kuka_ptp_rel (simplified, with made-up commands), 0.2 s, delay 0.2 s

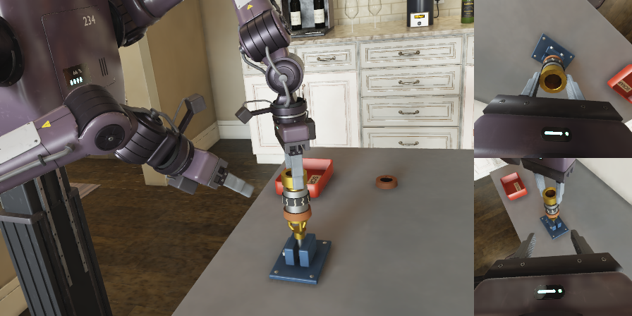R joints 29 55 -36 125 -57 -13 -113, 446 -63 247, 33 67 -67, 90 -43 0, 72. L joints 115 12 -134 91 -51 24 -164, 515 82 197, 0 0 -100, -48 88 0, 51. Torso joints 797. Base. Camera 786 -728 582, -41 84 -36, 91 39 -13

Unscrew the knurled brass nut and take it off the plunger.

L: PTP_REL {A1 -2.16, A2 1.74, A3 3.49, A4 -0.80, A5 -3.86, A6 -1.79, A7 16.48}
L: GRIP(38.5)
